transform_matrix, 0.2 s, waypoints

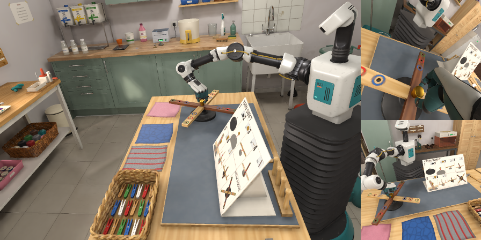R 415 -523 118, -2 1 -100, -36 93 2, 15, tips 11 26 124, 15 67 125, 7 45 62, -10 43 56, -22 42 51. Base. Camera 1118 563 770, -38 -77 -51, -86 50 -10
matrix: -0.933 -0.360 -0.020 0.415 -0.360 0.933 0.013 -0.523 0.014 0.020 -1.000 0.118; gripper: 0.015; thumb: 0.011 0.026 0.124; index: 0.015 0.067 0.125; middle: 0.007 0.045 0.062; ring: -0.010 0.043 0.056; little: -0.022 0.042 0.051
base: 0.000 0.000 0.000

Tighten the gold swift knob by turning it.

matrix: -0.943 -0.331 -0.021 0.415 -0.332 0.943 0.015 -0.523 0.015 0.021 -1.000 0.118; gripper: 0.000; thumb: 0.020 0.048 0.117; index: 0.018 0.046 0.119; middle: 0.007 0.045 0.063; ring: -0.011 0.043 0.055; little: -0.022 0.042 0.050
